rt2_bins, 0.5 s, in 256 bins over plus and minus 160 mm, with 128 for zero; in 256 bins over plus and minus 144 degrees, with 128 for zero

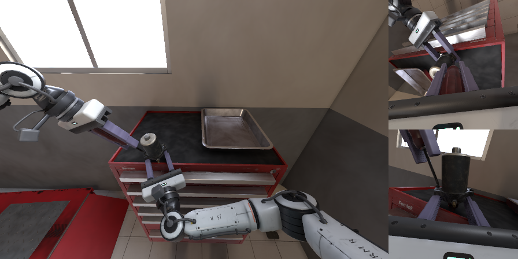R 530 161 31, 90 41 15, 39 -91 10, 55. L 482 223 111, 30 -44 -85, 23 89 -39, 32. Camera 158 2 389, 83 2 -56, 2 -100 0

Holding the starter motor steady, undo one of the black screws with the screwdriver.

0 128 128 129 129 128 128 166 128 127 128 125 154 174 252
